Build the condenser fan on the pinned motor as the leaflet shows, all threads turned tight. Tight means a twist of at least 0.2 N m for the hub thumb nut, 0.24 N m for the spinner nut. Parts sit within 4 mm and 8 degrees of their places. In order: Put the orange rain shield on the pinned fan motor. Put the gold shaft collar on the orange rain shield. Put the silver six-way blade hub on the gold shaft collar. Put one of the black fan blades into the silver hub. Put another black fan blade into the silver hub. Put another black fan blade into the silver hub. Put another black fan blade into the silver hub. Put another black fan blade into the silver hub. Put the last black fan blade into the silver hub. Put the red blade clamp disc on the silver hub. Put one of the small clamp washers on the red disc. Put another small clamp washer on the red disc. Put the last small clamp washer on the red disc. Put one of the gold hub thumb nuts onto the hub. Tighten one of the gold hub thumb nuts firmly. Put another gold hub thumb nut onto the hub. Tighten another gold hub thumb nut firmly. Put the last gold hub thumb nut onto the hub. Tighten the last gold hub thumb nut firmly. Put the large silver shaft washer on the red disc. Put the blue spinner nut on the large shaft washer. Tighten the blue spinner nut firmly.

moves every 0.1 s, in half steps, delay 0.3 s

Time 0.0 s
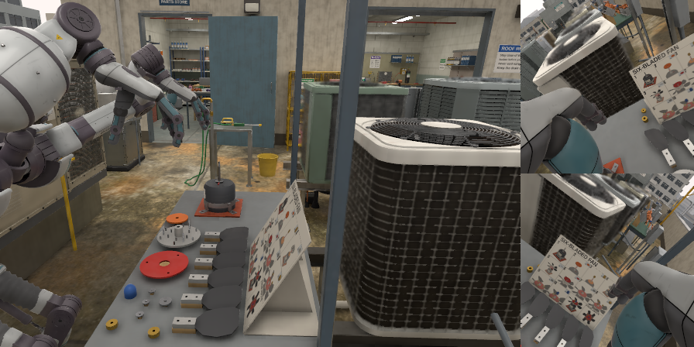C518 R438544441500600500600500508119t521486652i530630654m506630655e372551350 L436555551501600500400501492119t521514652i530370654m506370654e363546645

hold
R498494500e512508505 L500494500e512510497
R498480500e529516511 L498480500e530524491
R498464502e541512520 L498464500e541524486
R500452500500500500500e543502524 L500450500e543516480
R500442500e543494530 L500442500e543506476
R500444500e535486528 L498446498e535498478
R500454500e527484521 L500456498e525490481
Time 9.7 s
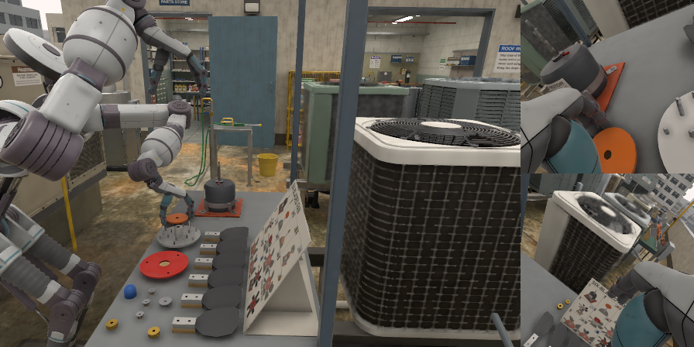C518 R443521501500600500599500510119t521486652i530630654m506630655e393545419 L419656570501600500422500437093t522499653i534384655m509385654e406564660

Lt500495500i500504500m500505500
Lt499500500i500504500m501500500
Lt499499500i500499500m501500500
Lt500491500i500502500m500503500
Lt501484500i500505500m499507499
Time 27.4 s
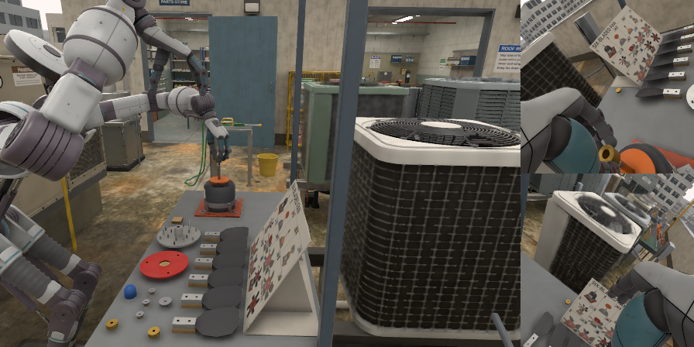C518 R443521501500600500599500510119t521486652i530630654m506630655e393545419 L459600608502600500425501566018t522463653i533424654m509424655e362552709

L498548500
L500556500
L498560500
L498552500e500518502
L498538500e500510500
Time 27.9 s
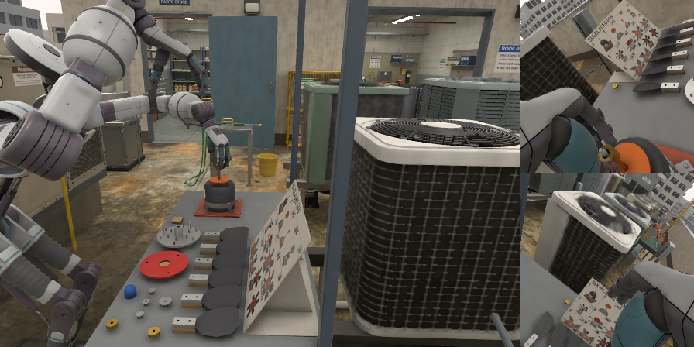C518 R443521501500600500599500510119t521486652i530630654m506630655e393545419 L459610607502600500425501566018t522462653i533424654m509424655e362554709

L498520500
L500506500
hold
hold
Lt500488497i499505499m500507497
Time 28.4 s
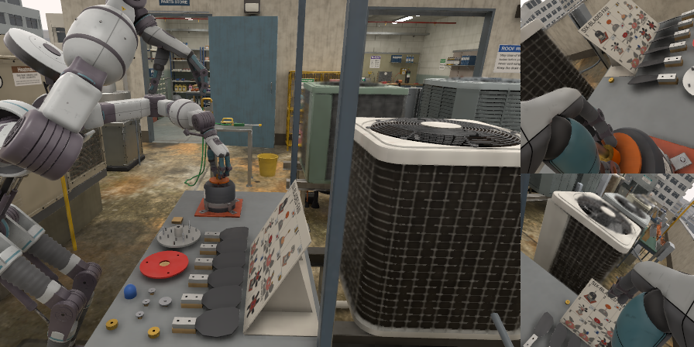C518 R443521501500600500599500510119t521486652i530630654m506630655e393544419 L459620607502600500425502566018t522462653i533424654m509424655e362558709

Lt500496499i500502500m500502499
Lt500501500i500499500m500499500
hold
hold
Lt500501500i500499500m500499500
Lt500503500i500497500m500497500
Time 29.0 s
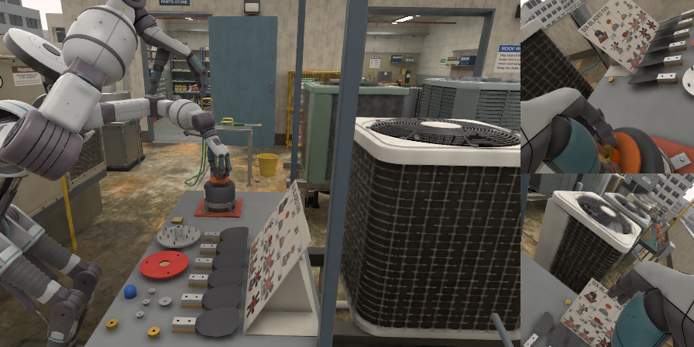C518 R443521501500600500599500510119t521486652i530630654m506630655e393545419 L459620607502600500425501566022t521464653i534422654m509422655e362559709

Lt500504500i500496500m500496500
Lt500502500i500498500
Li500499500m500497500
L500498500i500499500m500499499
L500486500
L500466500
L500432500
L500404498t500501500i500498500m500498500e498462500
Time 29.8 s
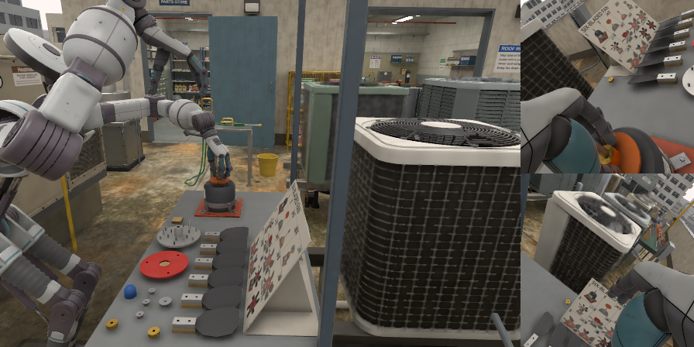C518 R443521501500600500599500510119t521486652i530630654m506630655e393545419 L459620607502600500425501566029t521467653i534419654m509417655e362558709

L496396494t500504500i500495500m500495500e500454498
L491410481m500496500e507458490
L482442449500504500500e519468483
L468478417500508500500
L458512395500512500500
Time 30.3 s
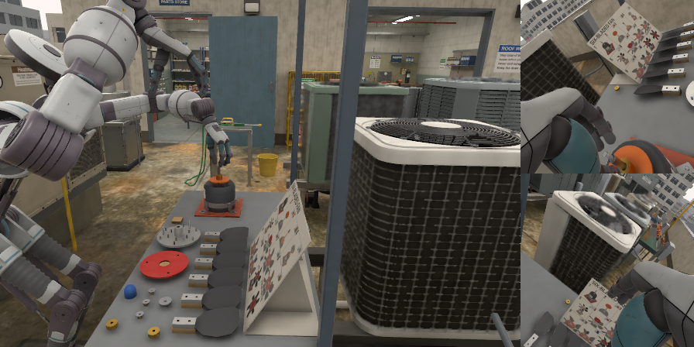C518 R443521501500600500599500510119t521486652i530630654m506630655e393545419 L459603607502600500425502566033t521469653i534416654m509415654e362552709

L456532387500514502500
L454548384500516502500e560506452
L454554386500518502500e560508446
L454558388500518500500e560512446
L454564390498518502500e560522444
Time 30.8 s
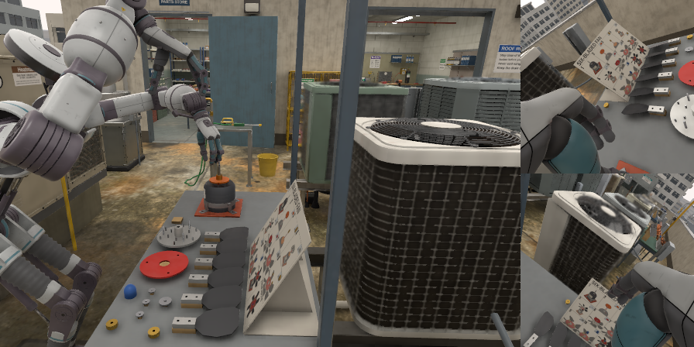C518 R443521501500600500599500510119t521486652i530630654m506630655e393545419 L451598587502600500430501571038t521471653i534413654m509413654e371548702

L456566392498518502500
L457572397500518502500
L459574399498516500500
L459580403498514500500e553542430
L464580413498512500500e547542431
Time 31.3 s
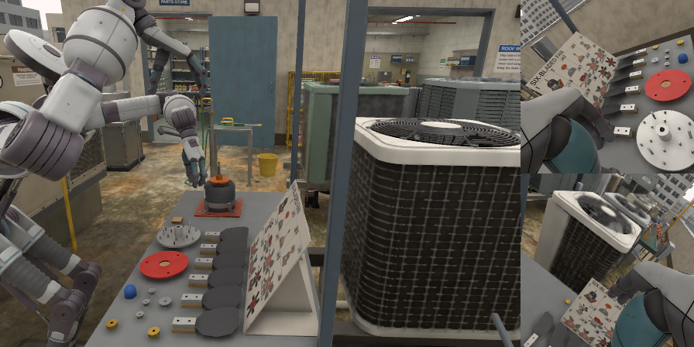C518 R443521501500600500599500510119t521486652i530630654m506630655e393545419 L440613558501600500442500581038t521471653i534413654m509413654e387552688

L471578430498508500500
L481568459
L493546483
L500522498
L500508502
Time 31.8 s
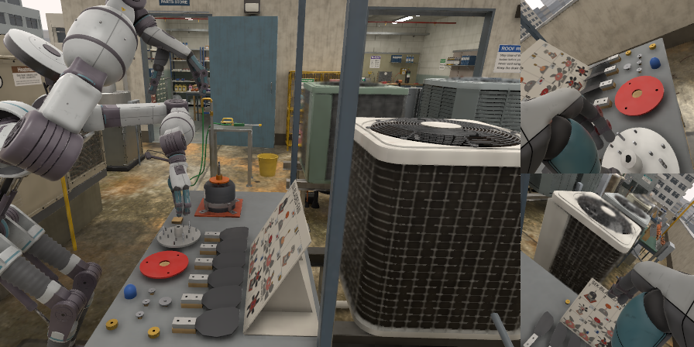C518 R443521501500600500599500510119t521486652i530630654m506630655e393545419 L430633535500600500452500588038t521471653i534413654m509413654e400563671

hold
hold
L500520500
L500538500502502500500
L500548502e500524496
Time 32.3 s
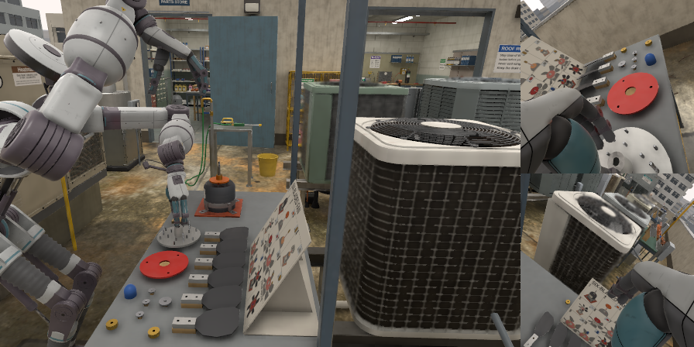C518 R443521501500600500599500510119t521486652i530630654m506630655e393545419 L430639533500600499452501588038t521471653i534413654m509413654e401568669

L502538500e500518498
L500524500e500512498
Le500506500
hold
Lt500497500i500501500m500501500
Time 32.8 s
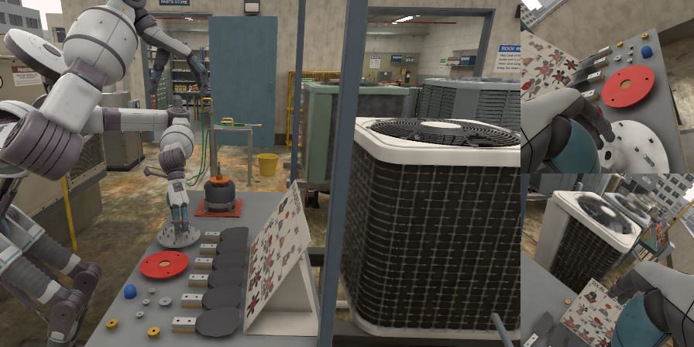C518 R443521501500600500599500510119t521486652i530630654m506630655e393545419 L430647533500600500452500588038t521471653i534413654m509413654e401572668

Lt500494500i500505500m500505500
hold
Lt500495500i500505500m500505500
Lt500496500i500505500m500505500
Lt500501500i500505500m500505500
